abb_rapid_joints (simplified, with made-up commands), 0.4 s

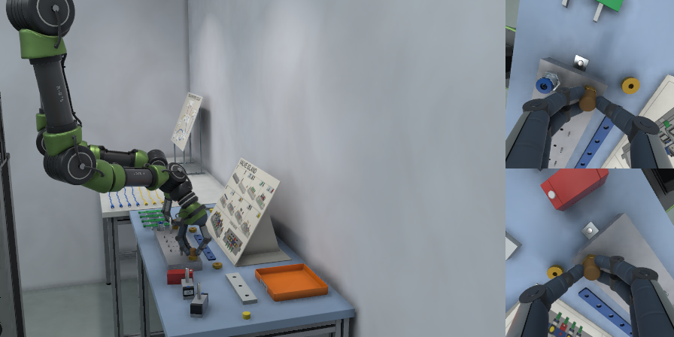R joints -32 1 79 -39 -69 -100, 460 -62 861, 0 1 -100, -80 60 1, 12, tips 0 -15 144, 12 15 146, -12 14 146. L joints 2 -9 90 -14 -42 -157, 459 256 861, 0 0 -100, 95 31 0, 11, tips 0 14 144, 12 -15 146, -12 -13 146. Torso joints 812. Base. Camera 172 -1632 1453, 29 94 -21, 96 -29 0
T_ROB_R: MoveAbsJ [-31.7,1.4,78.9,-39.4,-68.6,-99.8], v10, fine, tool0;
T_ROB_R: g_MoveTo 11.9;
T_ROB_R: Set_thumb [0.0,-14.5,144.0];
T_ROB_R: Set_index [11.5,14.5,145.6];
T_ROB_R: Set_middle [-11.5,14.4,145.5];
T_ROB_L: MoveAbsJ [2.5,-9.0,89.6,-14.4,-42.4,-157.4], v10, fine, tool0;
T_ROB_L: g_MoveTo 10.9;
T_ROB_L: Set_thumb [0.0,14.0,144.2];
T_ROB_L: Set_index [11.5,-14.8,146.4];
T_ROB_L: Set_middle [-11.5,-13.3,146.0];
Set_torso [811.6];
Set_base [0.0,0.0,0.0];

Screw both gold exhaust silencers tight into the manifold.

T_ROB_R: MoveAbsJ [-30.5,12.7,64.7,-31.7,-101.5,-53.6], v150, fine, tool0;
T_ROB_R: g_MoveTo 0.0;
T_ROB_R: Set_thumb [0.0,2.7,135.6];
T_ROB_R: Set_index [11.5,0.5,139.6];
T_ROB_R: Set_middle [-11.5,0.4,139.5];
T_ROB_L: MoveAbsJ [2.4,-9.0,89.8,-14.7,-42.3,-157.1], v10, fine, tool0;
T_ROB_L: g_MoveTo 0.0;
T_ROB_L: Set_thumb [0.0,-14.6,128.0];
T_ROB_L: Set_index [11.5,9.6,134.8];
T_ROB_L: Set_middle [-11.5,8.7,135.5];
Set_base [0.0,0.1,0.0];
